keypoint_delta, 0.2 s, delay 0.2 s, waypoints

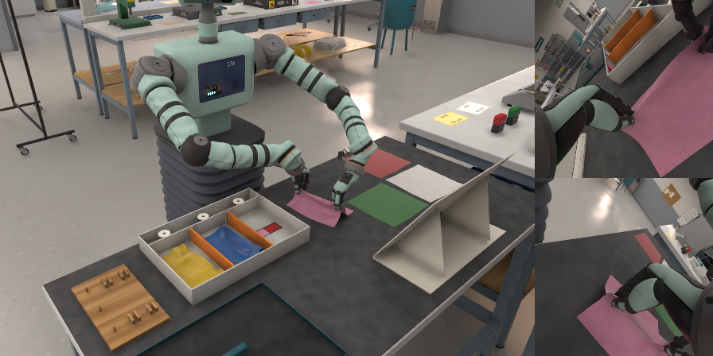R 110 804 1321, 0 100 0, 64 0 77, 0, tips 13 30 105, 16 41 105, 4 41 105. L 229 806 1223, 0 100 0, 64 0 77, 0, tips 14 -37 104, 21 -45 106, 3 -44 104. Base. Camera 856, 0 50 87, 100 0 0

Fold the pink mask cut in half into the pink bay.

R495475500500500500500500500t502522491i500487494m500493496 L490475495500500500500500500t501482492i495515494m500502499 B500500500
